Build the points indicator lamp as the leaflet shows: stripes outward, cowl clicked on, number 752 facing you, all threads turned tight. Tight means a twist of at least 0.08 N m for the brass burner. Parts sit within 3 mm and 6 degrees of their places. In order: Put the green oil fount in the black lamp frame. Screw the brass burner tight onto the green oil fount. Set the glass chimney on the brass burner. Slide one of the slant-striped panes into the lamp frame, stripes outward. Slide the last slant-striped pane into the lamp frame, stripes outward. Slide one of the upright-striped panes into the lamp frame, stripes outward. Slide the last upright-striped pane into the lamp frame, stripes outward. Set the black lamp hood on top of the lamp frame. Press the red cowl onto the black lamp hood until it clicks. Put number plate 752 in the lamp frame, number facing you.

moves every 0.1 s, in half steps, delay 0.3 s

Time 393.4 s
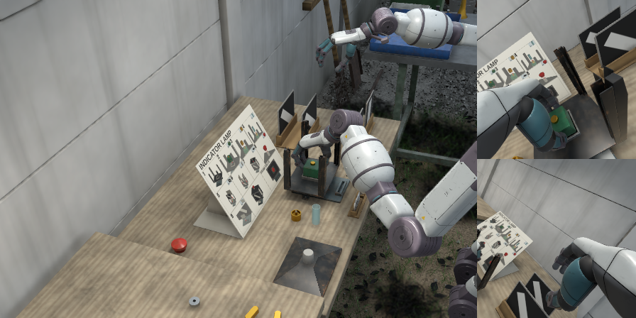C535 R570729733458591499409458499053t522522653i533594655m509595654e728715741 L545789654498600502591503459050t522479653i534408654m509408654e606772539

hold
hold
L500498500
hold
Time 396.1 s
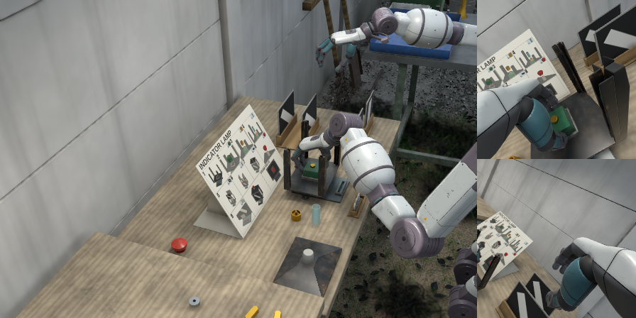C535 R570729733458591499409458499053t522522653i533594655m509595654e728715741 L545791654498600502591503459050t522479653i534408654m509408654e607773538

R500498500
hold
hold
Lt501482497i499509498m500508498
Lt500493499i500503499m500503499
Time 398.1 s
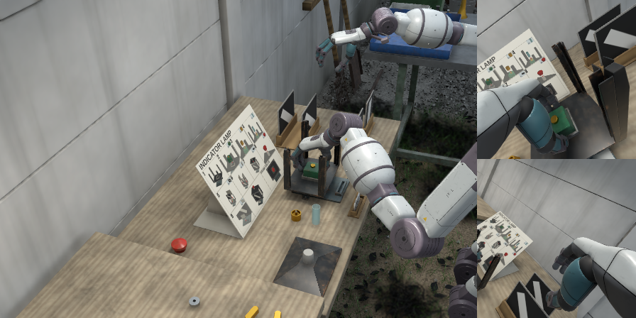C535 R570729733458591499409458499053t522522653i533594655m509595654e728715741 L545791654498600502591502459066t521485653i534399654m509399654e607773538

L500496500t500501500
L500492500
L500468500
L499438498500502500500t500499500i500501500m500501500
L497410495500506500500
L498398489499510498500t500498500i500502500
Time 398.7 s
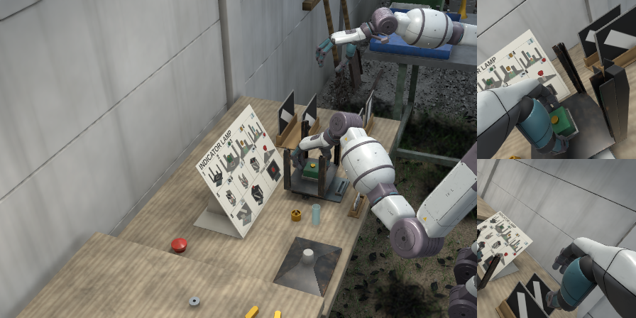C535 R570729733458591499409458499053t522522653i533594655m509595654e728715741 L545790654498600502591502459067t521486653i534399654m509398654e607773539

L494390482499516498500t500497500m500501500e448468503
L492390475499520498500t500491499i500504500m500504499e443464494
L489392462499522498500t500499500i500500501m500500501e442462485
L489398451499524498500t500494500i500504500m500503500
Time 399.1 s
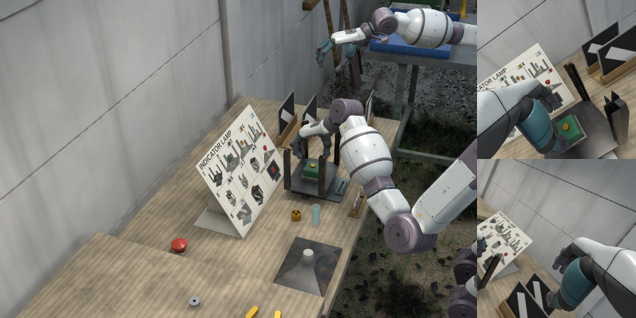C535 R570729733458591499409458499053t522522653i533594655m509595654e728715741 L545771652499600502589502455065t521485653i534400654m509399654e599768541

L487412431499528498500t500503500i500500501m500501500
L484434414499528498500t500501500i500501500m500501500
L481472400499528498500m500501500
L478508395499526498500i500501499
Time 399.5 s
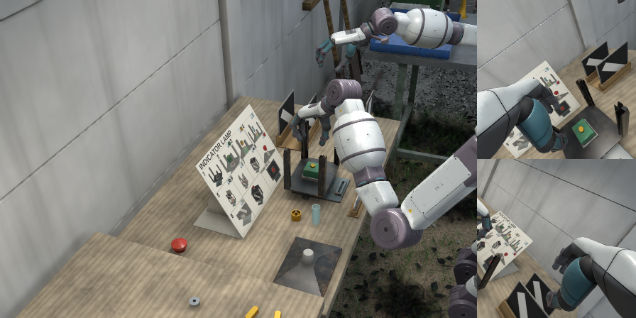C535 R570729733458591499409458499053t522522653i533594655m509595654e728715741 L543750644499600502580502441057t521479653i534403655m509401654e589761535

L473546402499526498500i500501500
L467570417499526498500t500499500i500501500m500501500
L465588437499526498500t500496500i500502500m500502500
L464596451499524498500t500499500i500501500m500501500
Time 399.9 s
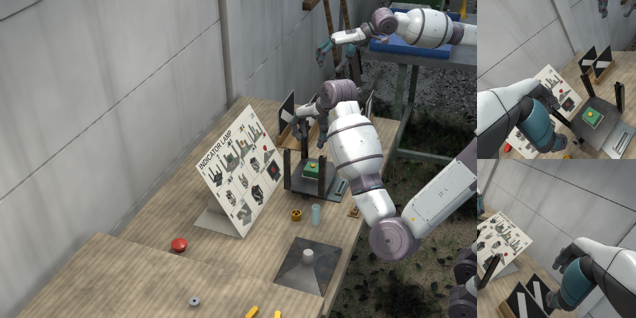C535 R570729733458591499409458499053t522522653i533594655m509595654e728715741 L539746624500600502567502426058t521481653i534403654m509403654e589759515

L463604461499524498500t500497500i500502500m500501500
L463606468500522500500t500501500i499500500
L464604475500520500500i500499500
L468602482500520500500t500501500i500499500
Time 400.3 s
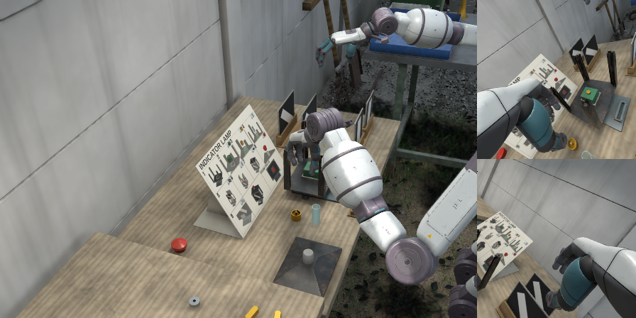C535 R570729733458591499409458499053t522522653i533594655m509595654e728715741 L532763612501600501553500415054t521479653i534405655m509404654e596759499

L473584486498516501500
L481566491499512503500e510506501
L488536495501506502500
hold
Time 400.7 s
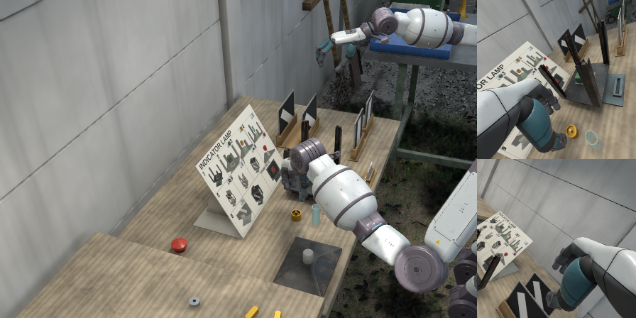C535 R570729733458591499409458499053t522522653i533594655m509595654e728715741 L525785607501600500539500408055t521480653i533404655m509404654e598759495

hold
hold
L508516505t500499500i500501500m500501500
L513534511t500497500
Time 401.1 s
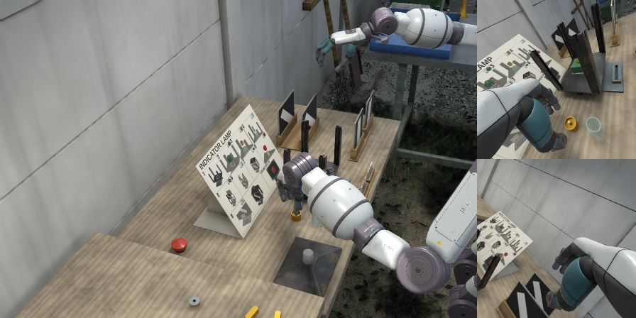C535 R570729733458591499409458499053t522522653i533594655m509595654e728715741 L523791606501600500535500406055t521480653i533404655m509404654e599760496

L517552513498500501500t501491499i500505499m500504499
L512554512t500498500i500501500m500501500
L509552507t500501500
L506542503
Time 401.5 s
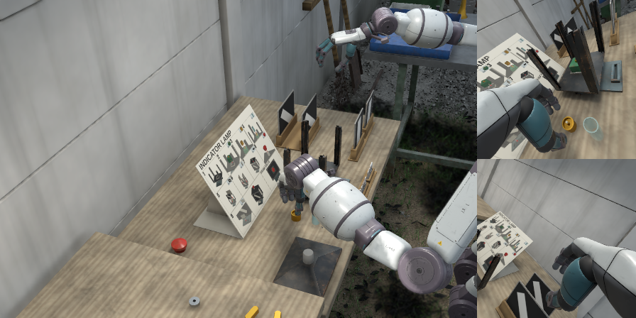C535 R570729733458591499409458499053t522522653i533594655m509595654e728715741 L524796607501600500535500407052t521478653i533405655m509405654e602761497

L503522501
L500508500
hold
hold
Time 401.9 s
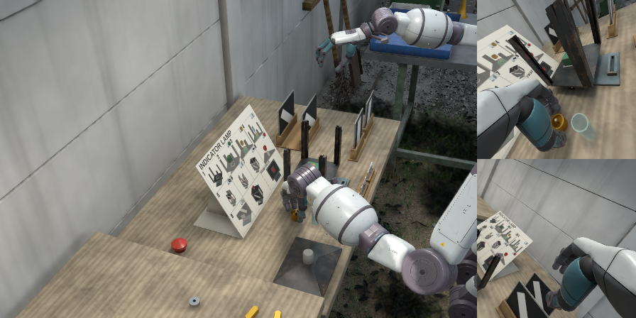C535 R570729733458591499409458499053t522522653i533594655m509595654e728715741 L526805609500600500536499407050t521477653i533406655m509406654e604764498

Lt500499500i500502500m500501500
Lt500496500i500505500m500504500
hold
Lt500496500i500505500m500504500
Lt500497500i500505500m500504500
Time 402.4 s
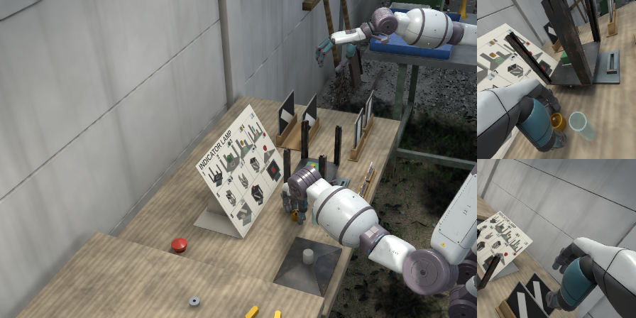C535 R570729733458591499409458499053t522522653i533594655m509595654e728715741 L526806609500600500536500407048t522476653i533408655m509407654e604764498

Lt500497500i500505500m500504500
Lt500497500i500505500m500504500
Lt500497500i500505500m500504500
Lt500497500i500505500m500504500
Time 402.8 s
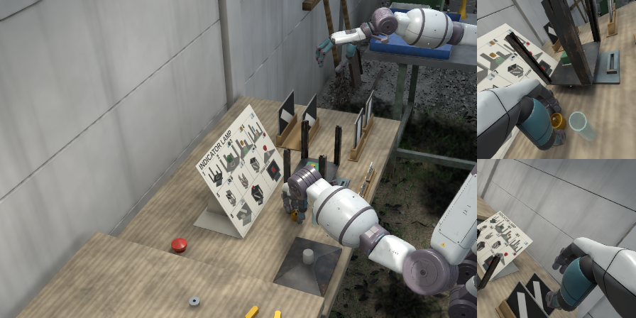C535 R570729733458591499409458499053t522522653i533594655m509595654e728715741 L526806609500600500536500407038t522472653i533415655m509413654e604764498

Lt500497500i500505500m500504500
Lt500501500i500500499m500504500
Lm500504500
Lt500501500i500499500m500504500
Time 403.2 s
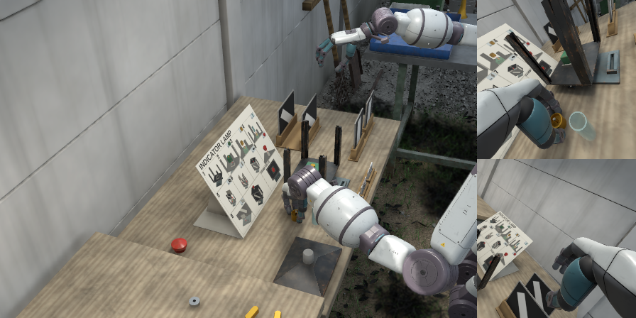C535 R570729733458591499409458499053t522522653i533594655m509595654e728715741 L526806609500600500536500407031t522470653i534419655m509418654e604764498

Li500499500m500504500
Lt500498500i500499500m500499500
Lt500494499i500501499m500501499
Lt500493499i500501500
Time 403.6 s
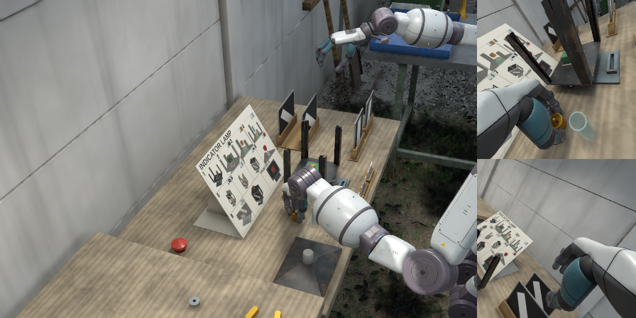C535 R570729733458591499409458499053t522522653i533594655m509595654e728715741 L526806609500600500536500407031t522471653i534418654m509422654e604764498

Lt500495499
Lt500495499i500502500m500503499
Lt500494499m500504499
Lt500493499i499503499m500505498
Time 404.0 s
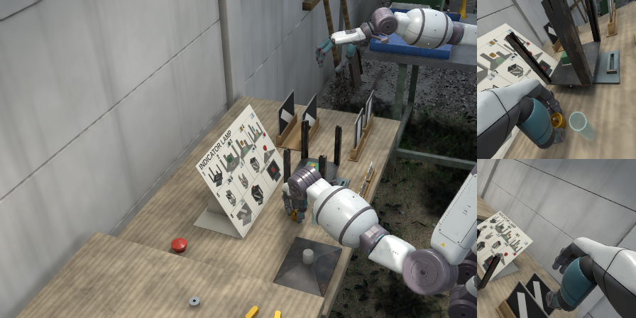C535 R570729733458591499409458499053t522522653i533594655m509595654e728715741 L526806609500600500536500407029t522469653i534418654m509421654e604764498

L500496500i499503499
L500476500t500492498i499504499m499505498
L501452502500498500500
L502422503500492500500
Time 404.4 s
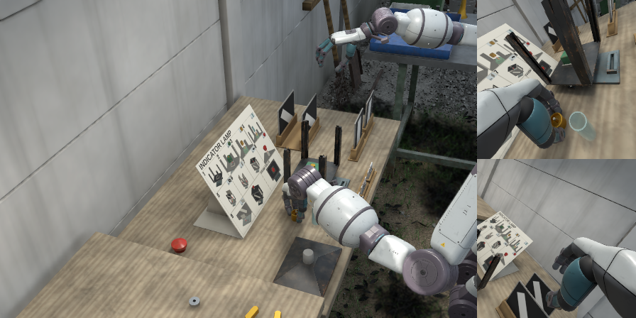C535 R570729733458591499409458499053t522522653i533594655m509595654e728715741 L526805609500600500536500407028t522468653i533419654m509421654e604764498

L507400508500488500500m500505499
L511386510500484500500t500491499
L511386514500480500500t500490498i500505499m500506498e477494520
L512386521500478500500t500489498e474496531
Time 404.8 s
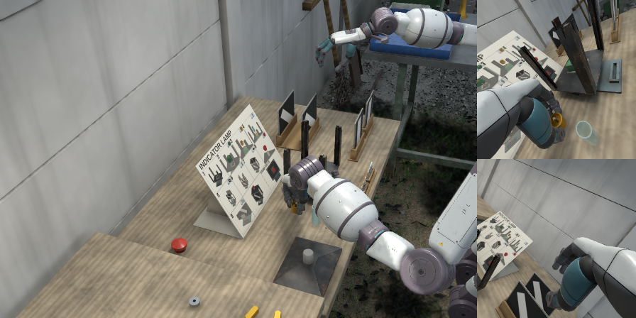C535 R570729733458591499409458499053t522522653i533594655m509595654e728715741 L527791609500600500540500408027t522468653i533419654m508422654e601761497

L515388526499478498500i499506499e467494543
L515388533499476498500i499505499m500506498
L516398544499474498500
L522416566500468500500
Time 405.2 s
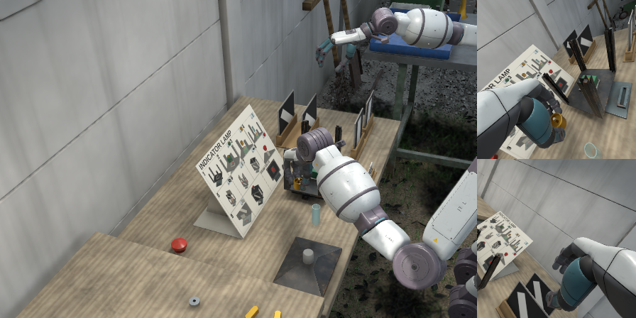C535 R570729733458591499409458499053t522522653i533594655m509595654e728715741 L529768613500600500553500415027t522468653i534420654m509422654e596760502

L526436584500464500500
L534468601500462500500
L537494606498462501500
L541522606498464501500
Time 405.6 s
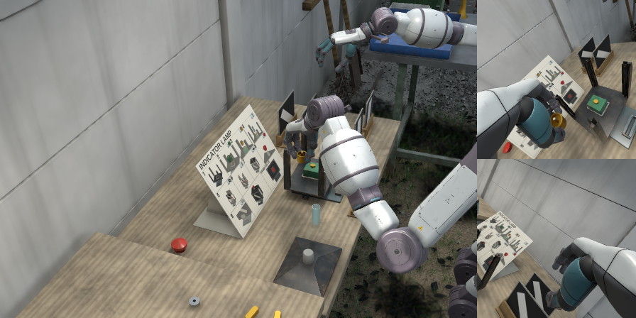C535 R570729733458591499409458499053t522522653i533594655m509595654e728715741 L534750625500600500571500429027t521468653i534420654m509422654e589759520

L540540599500466500500
L535566579500472500500e536522565
L526588556498480501500e529520525
L515598529498488501500e528520493
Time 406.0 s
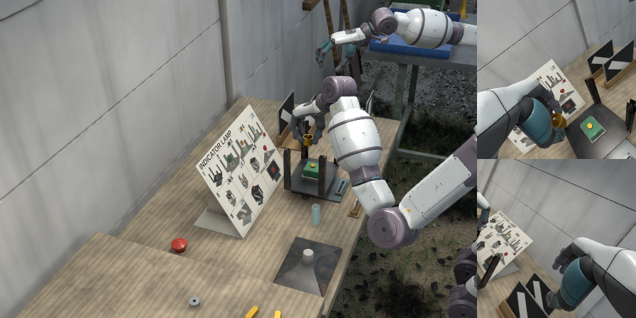C535 R570729733458591499409458499053t522522653i533594655m509595654e728715741 L541752646501600500587500450027t521468653i534420654m509422654e591763542

L506598510e531524477
L501584502e530520473
L500566500
L500536500
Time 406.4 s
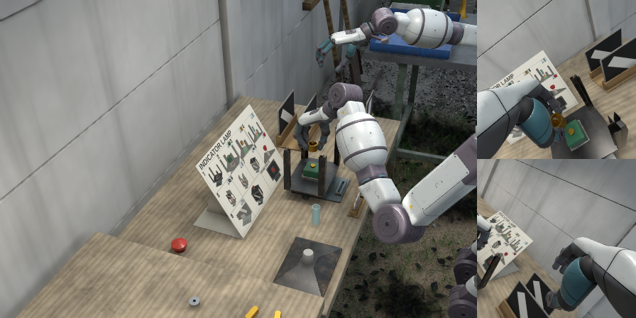C535 R570729733458591499409458499053t522522653i533594655m509595654e728715741 L545770654501600499591499460027t521468653i534420654m509422654e597767544

hold
hold
hold
L502504499
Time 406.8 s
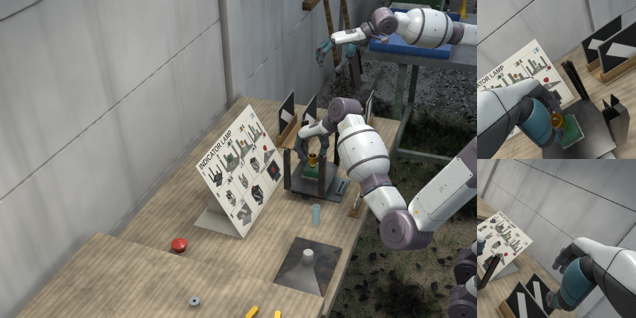C535 R570729733458591499409458499053t522522653i533594655m509595654e728715741 L545779654501600499591499459027t521468653i534420654m509422654e600769542

L503508501
L503510501
L503510501
L502512499
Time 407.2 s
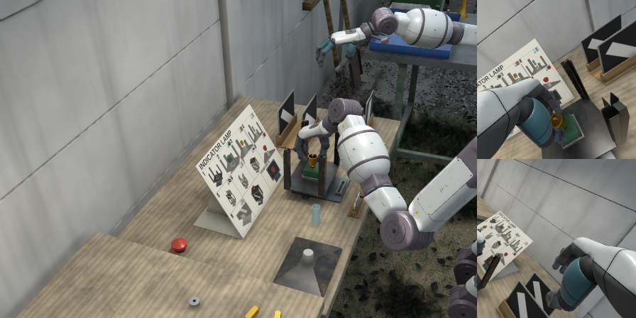C535 R570729733458591499409458499053t522522653i533594655m509595654e728715741 L545780654501600500591499459027t521468653i534420654m509422654e601769541

L502512499
L500512500
L500510500
L500500500
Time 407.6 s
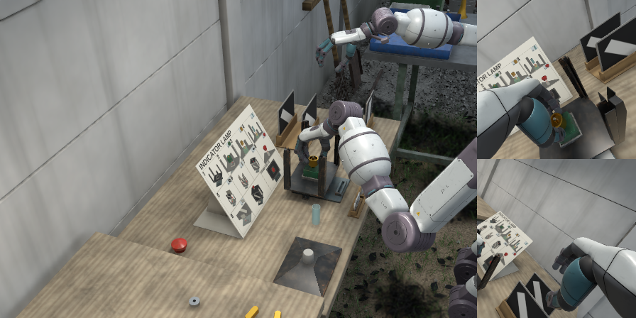C535 R570729733458591499409458499053t522522653i533594655m509595654e728715741 L545782654500600500591499459027t521468653i534420654m509422654e602770541

hold
hold
hold
hold
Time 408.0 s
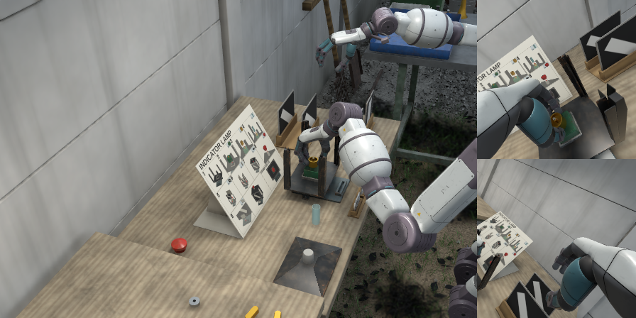C535 R570729733458591499409458499053t522522653i533594655m509595654e728715741 L545783654501600500591499459027t521468653i534420654m509422654e602770541

hold
L500500500500504500500
L500500500503530501500
L500500500503560501500
L499502498500588500500
L499502498502604499500
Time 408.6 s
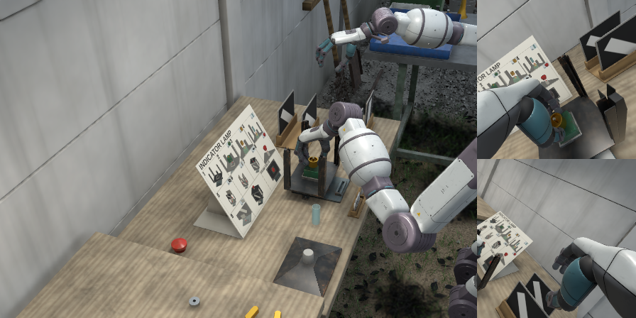C535 R570729733458591499409458499053t522522653i533594655m509595654e728715741 L545783654501600500590499457026t521468653i534420654m509422654e601769539

L499502498503608498500
L501502497502606496500
L501502497501604497500
L499502498502602496500
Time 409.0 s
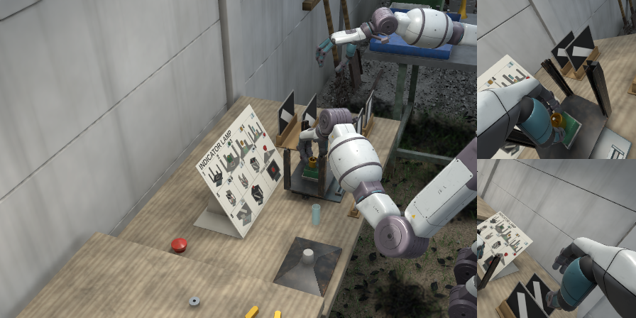C535 R570729733458591499409458499053t522522653i533594655m509595654e728715741 L545783654499600499547499412026t521468653i534420654m509422654e588759526

L499502498502604496500
L499502498501606497500e454454567
L499502498501610497500
L500502500499614498500
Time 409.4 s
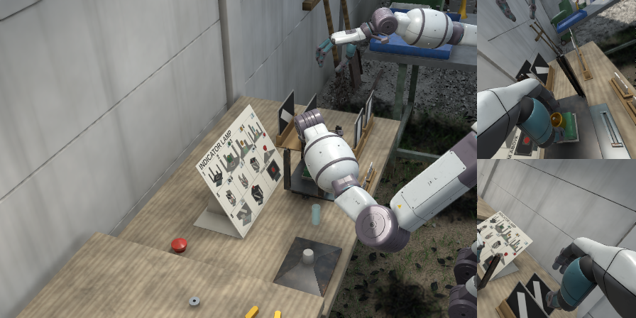C535 R570729733458591499409458499053t522522653i533594655m509595654e728715741 L545783654499600500476499403026t521467653i534419654m509422654e574747529

L499502498499614498500
L501502497497614499500
L499502498497614499500
L499502498498616501500
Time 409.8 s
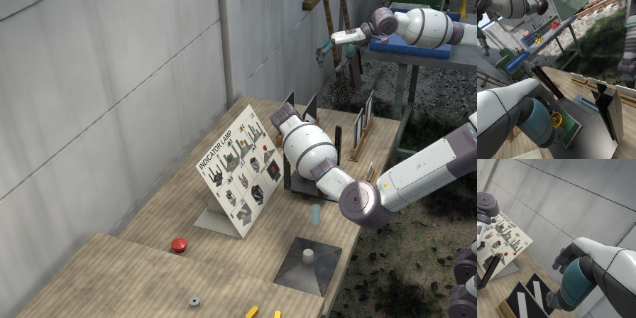C535 R570729733458591499409458499053t522522653i533594655m509595654e728715741 L545783654499600501414500448026t521467653i534420654m509422654e566737547

L497502499498614501500e485438585
L497502499497608502500e473418569
L497502499497602502500e469406553
L496502498498590501500t501490498i499506499e472412540
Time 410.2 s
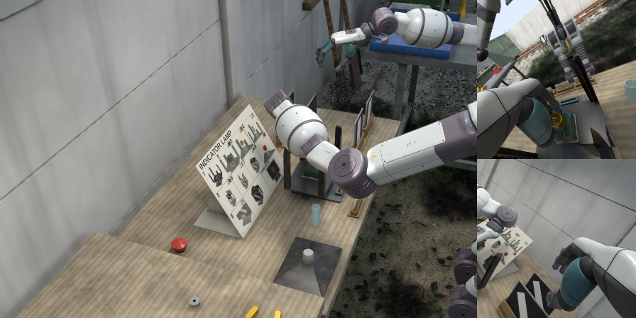C535 R570729733458591499409458499053t522522653i533594655m509595654e728715741 L545783654501600502404500527026t521467653i534420654m509422654e563725566

L497502499500570500500e480426528
L497502499500538500500
hold
L500504500500502500500
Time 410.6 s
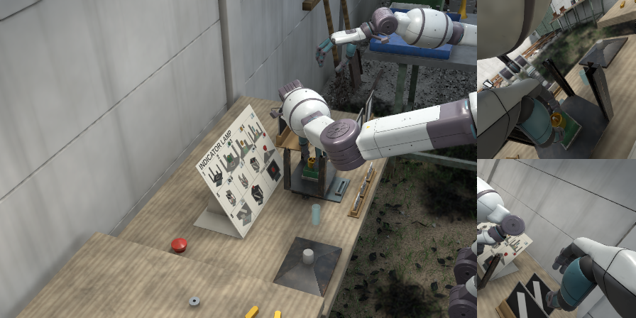C535 R570729733458591499409458499053t522522653i533594655m509595654e728715741 L545783654501600500443500582026t521467653i533420654m509422654e557708575

hold
hold
L498504501501500502500t501493499i499504499m500503499e497490502
L501504502501502502500t500498500i500501500m500501500e496484505
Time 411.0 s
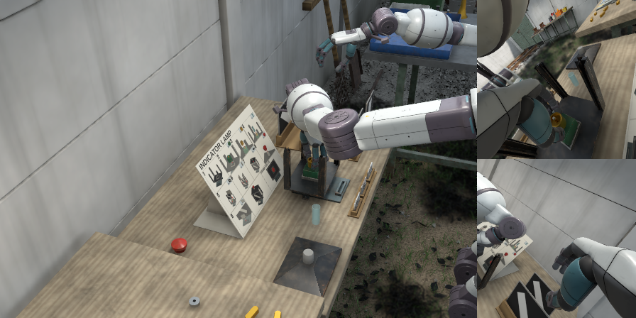C535 R570729733458591499409458499053t522522653i533594655m509595654e728715741 L545783654501600500452501588026t521467653i533420655m509423654e557706576

L499502503501498502500t500501500i500499500m500499500
L499502503500488500500
L501502502500466500500t500501500i500499500m500499500
L501502502500442500500i500499500m500499500
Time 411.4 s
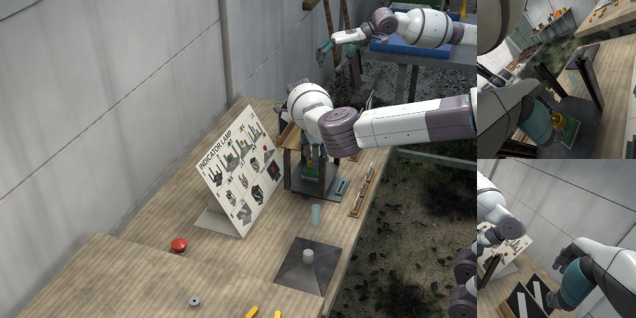C535 R570729733458591499409458499053t522522653i533594655m509595654e728715741 L545783654500600500454500589027t521468653i533420655m509422654e556704576

L500500500500418500500t501503500i500496500m500497500e498526464
L498500501502400499500t501504500i500494500m500492500
L500500500502392499500t501503500m500491500e490532424
L500502500502390499500t500501500i500497500m500495500
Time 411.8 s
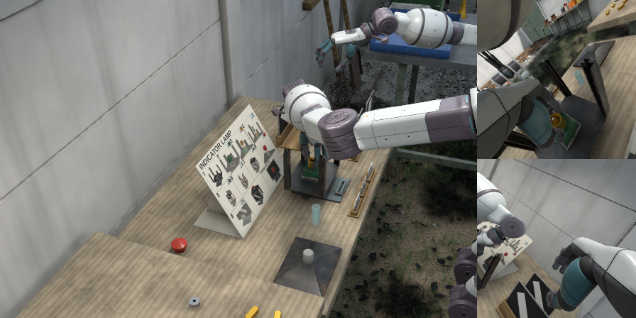C535 R570729733458591499409458499053t522522653i533594655m509595654e728715741 L545783654500600499430500571031t521470653i534418655m509420655e556708573

L500500500502390499500t500499500
L500500500502390499500e495534385
L500498500502392499500
L500496500502392499500
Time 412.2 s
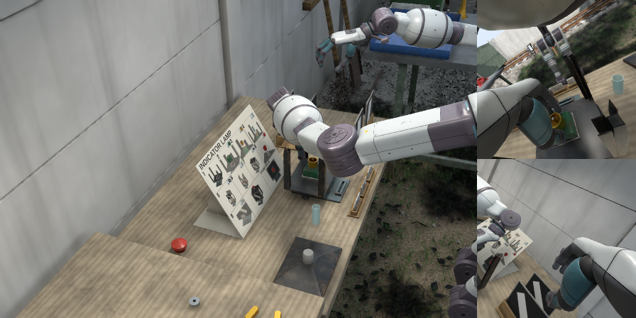C535 R570729733457591499409457499053t522522653i533594655m509595654e728715741 L545783654500600499400500504041t521473653i534413655m509411654e555715556

L502498499504396500500e511522384
L500498500504402500500
L500498500504408500500
L503500501504410500500e529540427
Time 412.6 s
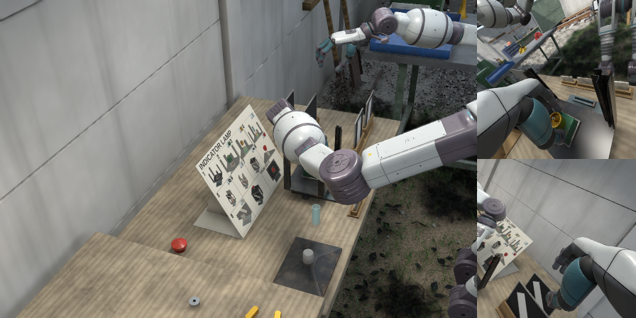C535 R570729733457591499409457499053t522522653i533594655m509595654e728715741 L545783654500600498425499434040t522472653i534413655m509412654e555719533

L504498502503412501500e552580446
L504498502503414501500e574612468
L503496501502414503500e570598484
L500496500502410503500
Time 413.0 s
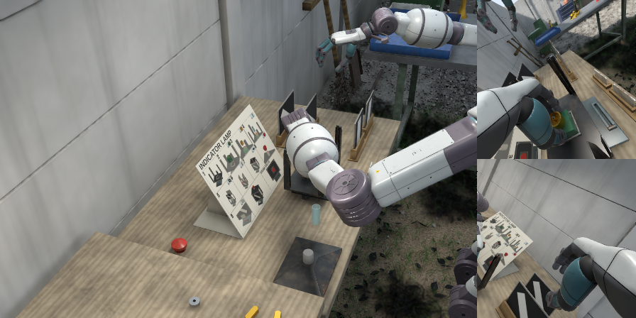C535 R570729733458591499409458499053t522522653i533594655m509595654e728715741 L545784654501600499480499402040t522472653i534413655m509412654e561727519

L499496503502406503500
L501500502499404503500
L502498503499398503500
L502496503499400503500t500496500i500504500m500503500
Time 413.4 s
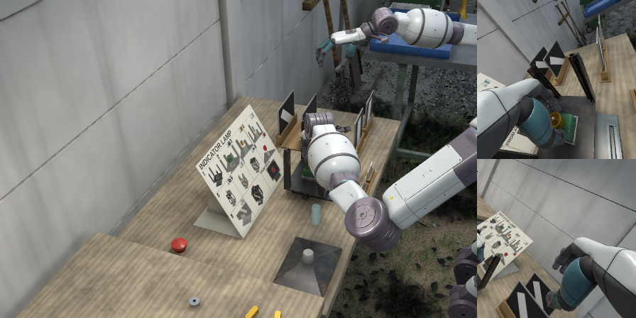C535 R570729733457590499410457499053t522522653i533594655m509595654e728715741 L545783654502600500541499409040t522472653i534413655m509412654e573744518

L502496503499412503500t500495500i500505500m500505500e541546578
L501496502498436504500t500495500i500505500
Lt500496500i500506500m500505500
Lt500501500i500506500m500505500
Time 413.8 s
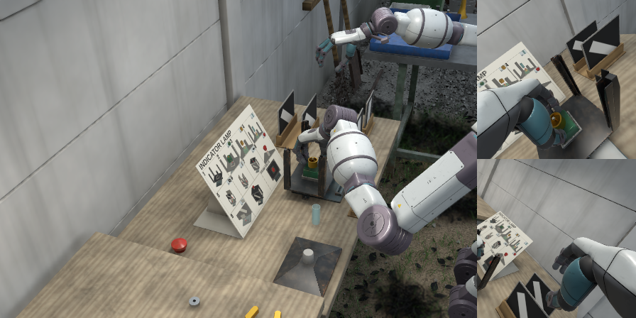C535 R570729733458591499409458499053t522522653i533594655m509595654e728715741 L545784654502600501589498455036t522470653i534414655m509413654e583756531

Li500501500m500505500
Lt500497499i500502499m500500499
Lt500491498i500503499m500500499
Lt500488498i499504499m500501499
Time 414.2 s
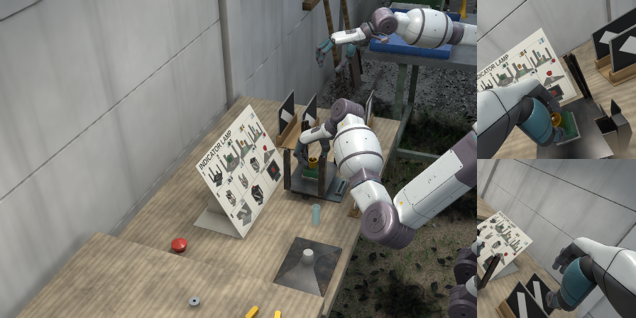C535 R570729733458591499409458499053t522522653i533594655m509595654e728715741 L545783654501600500597499474029t522469654i534420655m509419655e585757536

Lt500490498m500503499
L500500500500512500500i499505499
L500500500500538500500m500504499
L499500498500568500500i499506498e466466434
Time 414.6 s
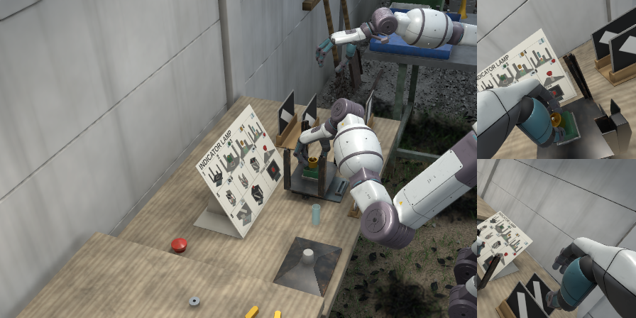C535 R570729733458591499409458499053t522522653i533594655m509595654e728715741 L545783654501600500597499474027t522466653i534420655m509419654e585757536

L499502498502590499500t501490498i499507498m500505498
L499500498502600499500t501489497
L497500499503600498500
L497500499503596498500m500504499
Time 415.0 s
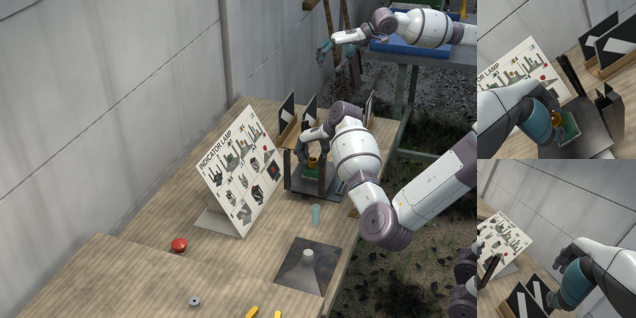C535 R570729733458591499409458499053t522522653i533594655m509595654e728715741 L545783654500600499583499444026t521466653i534420655m509419654e579751525

L497500499502592496500
L497500499502588496500
L497500499502586496500e457444518
L497500499501586497500
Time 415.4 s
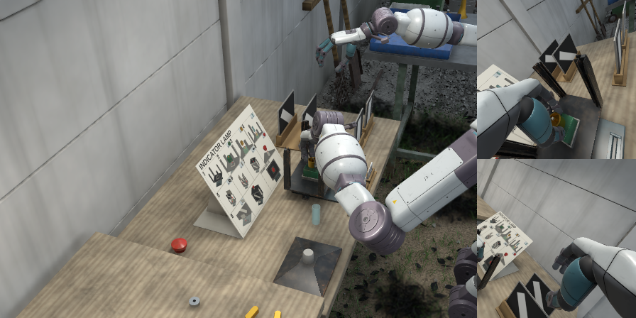C535 R570729733458591499409458499053t522522653i533594655m509595654e728715741 L545784654499600499528499404026t522466653i534420654m509419654e569739518

L496500500501588497500
L499500503501592497500
L499500503501596497500
L499500503500602500500e478466604
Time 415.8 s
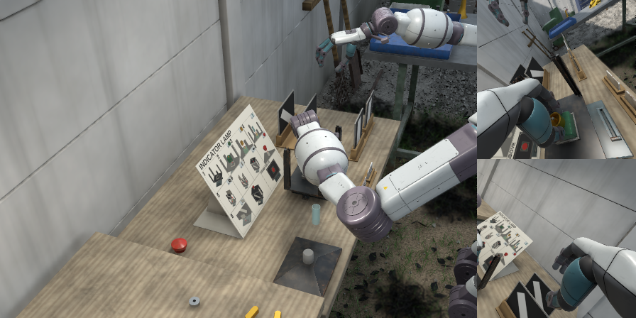C535 R570729733458591499409458499053t522522653i533594655m509595654e728715741 L545784654499600500468499405026t522466653i534420655m509419654e562730524

L499500503500606500500
L499500503498608501500e481448618
L501500502497608499500
L501498502498608501500e494448612
